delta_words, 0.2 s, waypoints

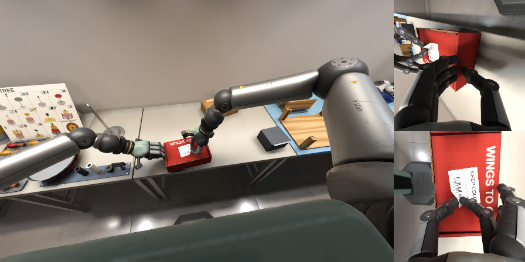R -20 574 338, -37 93 -6, -28 -4 96, 0, tips 0 -8 143, 23 77 145, 0 7 147, -23 88 141. L -176 585 313, 69 70 16, -68 71 -16, 4, tips 0 12 145, 23 -10 146, 0 -10 146, -23 -10 147. Base. Head -9 52. Camera 666, 0 78 62, 100 0 0

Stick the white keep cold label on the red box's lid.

R right 1 down 5 near 3 tipnear 1 ccw 1 tipright 1t500500500i500500500m500497498r500501500 L left 1 down 8 tipleft 1 close 3t500500500i500507498m500503500r500502499 B500500500 E501500
